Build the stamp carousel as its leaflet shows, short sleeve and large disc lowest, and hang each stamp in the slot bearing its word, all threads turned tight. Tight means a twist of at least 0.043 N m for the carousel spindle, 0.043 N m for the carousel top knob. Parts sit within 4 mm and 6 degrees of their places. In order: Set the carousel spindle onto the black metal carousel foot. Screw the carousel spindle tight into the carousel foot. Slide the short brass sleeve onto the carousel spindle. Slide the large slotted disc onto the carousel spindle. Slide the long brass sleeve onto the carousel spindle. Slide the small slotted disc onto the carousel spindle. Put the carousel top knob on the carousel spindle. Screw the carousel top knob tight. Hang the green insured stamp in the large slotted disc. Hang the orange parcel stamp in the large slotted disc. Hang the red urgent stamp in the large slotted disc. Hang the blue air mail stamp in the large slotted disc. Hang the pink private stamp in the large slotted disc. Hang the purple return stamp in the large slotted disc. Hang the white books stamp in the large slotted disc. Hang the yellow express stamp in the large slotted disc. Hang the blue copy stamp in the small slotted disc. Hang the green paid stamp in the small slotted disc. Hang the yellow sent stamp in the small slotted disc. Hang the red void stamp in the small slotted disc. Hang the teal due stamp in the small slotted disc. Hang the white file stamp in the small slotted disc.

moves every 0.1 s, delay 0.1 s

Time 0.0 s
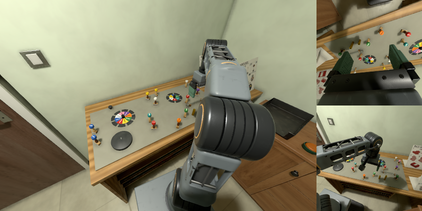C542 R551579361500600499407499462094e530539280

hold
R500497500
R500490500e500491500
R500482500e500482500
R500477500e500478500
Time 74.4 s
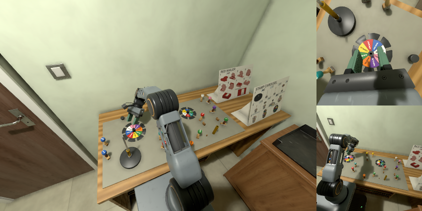C542 R455643366467577445414500552040e503565325

R498525496500501500500
R498531495
R498531495
R498525497
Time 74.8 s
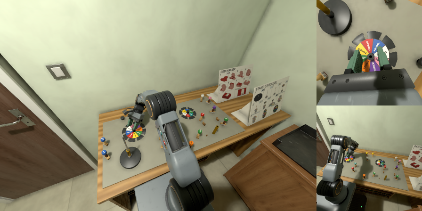C542 R454654364466576445415500552040e502568327

R499518498
R500511499
R500505499
hold
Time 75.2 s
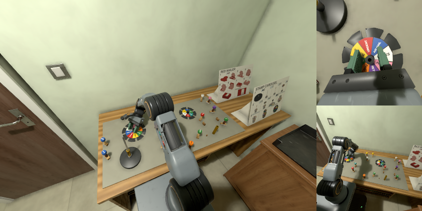C542 R454661363466576445415500552040e500571330

R500500500
R500500501500500500460
hold
hold
hold
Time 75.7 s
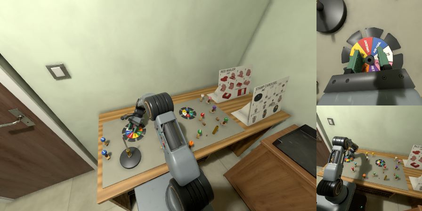C542 R454662363466576445415500552040e500572330

hold
hold
hold
hold
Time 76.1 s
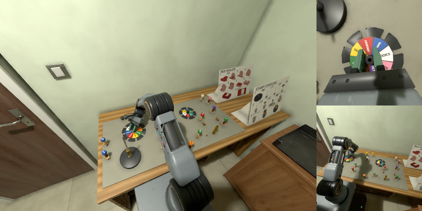C542 R454661363466576445415500552021e500572330

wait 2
R500496500
R500490499
R499479496
R498469493
R496458488
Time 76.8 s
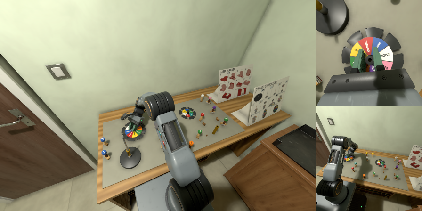C542 R453657362466576445415500552021e501569328

R495451483
R494447480
R494446480
R495445480
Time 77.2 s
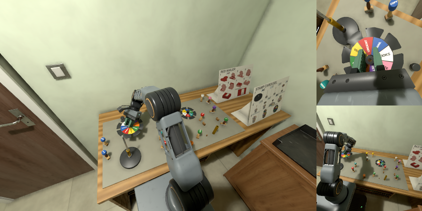C542 R451636355466577445415500552021e504557317

R495444480
R496444481499501500500
R497446481
R500454477
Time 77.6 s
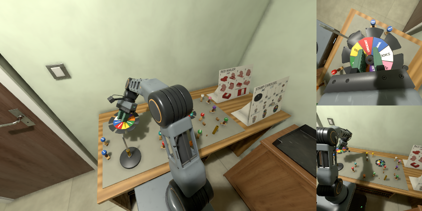C542 R449612347466577445415500553021e508548305

R503463472
R508479463
R513495456
R515505455500499500500
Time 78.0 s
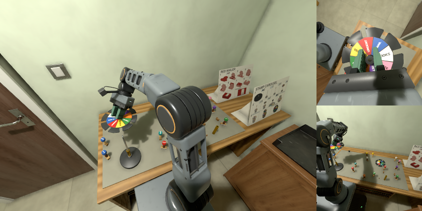C542 R451596334466576445415500553021e514542292

R514509461
R510509475500499500500
R506507486
R502504495
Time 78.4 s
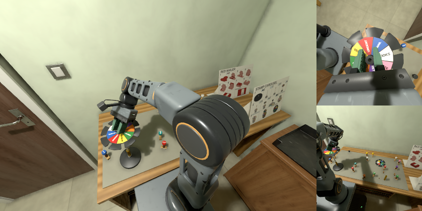C542 R456599317466576445415500552021e522539279

hold
hold
hold
R500501500501500500500
R500503500
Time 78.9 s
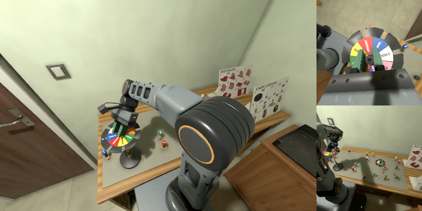C542 R457600316466576445415500552021e523539278

R500504501
R500505501
R500505501
R500504500
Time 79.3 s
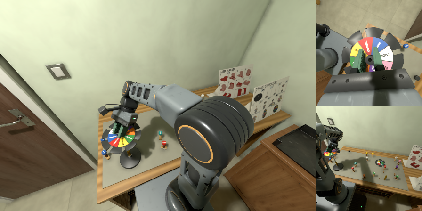C542 R457602316467577446415500552021e523539278

R500504500
R500504500
R500504500
R500504500
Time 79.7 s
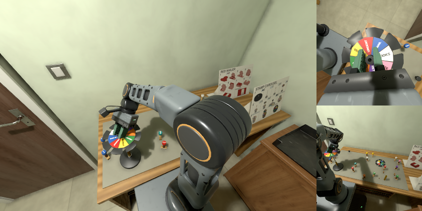C542 R457604316467577446415500552021e522539279

R501505500
R501505500
R500504500
R500503500
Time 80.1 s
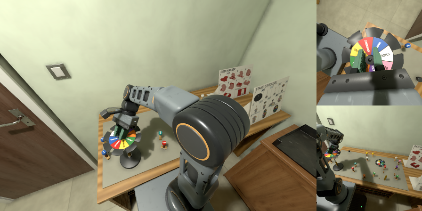C542 R457606316466577446415500552021e522539279

hold
hold
hold
R500504500500500500506
